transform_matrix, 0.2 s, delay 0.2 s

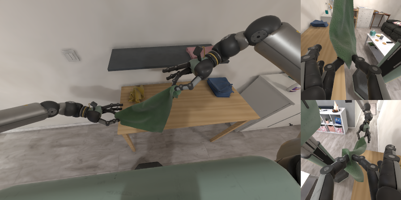R 417 -148 474, -26 81 -53, 95 30 -1, 1, tips 0 -10 146, 23 88 141, 0 9 148, -23 78 145. L 410 151 261, -16 -93 -33, -99 16 1, 0, tips 0 10 146, 23 -78 145, 0 -7 148, -23 -78 145. Base. Head -6 52. Camera 129 -8 766, 61 -6 -79, -10 -99 0
right matrix: -0.152 0.955 -0.256 0.417 0.507 0.298 0.809 -0.148 0.848 -0.007 -0.529 0.474; gripper: 0.001; thumb: 0.000 -0.010 0.146; index: 0.023 0.088 0.141; middle: 0.000 0.009 0.148; ring: -0.023 0.078 0.145
left matrix: -0.040 -0.986 -0.159 0.410 -0.324 0.164 -0.932 0.151 0.945 0.014 -0.327 0.261; gripper: 0.000; thumb: 0.000 0.010 0.146; index: 0.023 -0.078 0.145; middle: 0.000 -0.007 0.148; ring: -0.023 -0.078 0.145
base: 0.000 0.000 0.000
head: -0.105 0.908

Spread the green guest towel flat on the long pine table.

right matrix: -0.104 0.984 -0.145 0.406 0.598 0.178 0.781 -0.169 0.795 -0.006 -0.607 0.431; gripper: 0.000; thumb: 0.000 0.018 0.129; index: 0.023 0.089 0.140; middle: 0.000 -0.033 0.119; ring: -0.023 0.077 0.145
left matrix: -0.040 -0.995 -0.093 0.398 -0.497 0.101 -0.862 0.171 0.867 0.012 -0.498 0.297; thumb: 0.000 -0.019 0.130; index: 0.023 -0.077 0.145; middle: 0.000 0.033 0.119
head: -0.103 0.906
